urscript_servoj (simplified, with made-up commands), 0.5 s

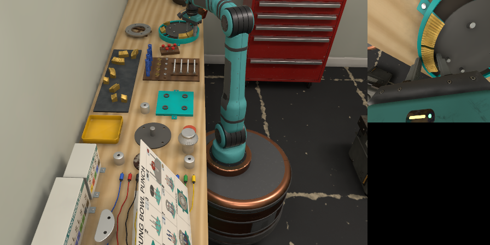R joints 54 2 104 0 74 61, 423 -491 43, 0 -1 -100, 91 -41 0, 38. Camera -95 1352 1061, 22 -71 -67, -95 -30 1
servoj([0.9347, 0.0336, 1.8097, -0.0018, 1.2892, 1.0614])
rq_move(166)

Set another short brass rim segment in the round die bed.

servoj([0.9233, 0.0102, 1.7250, -0.0019, 1.3984, 1.0640])
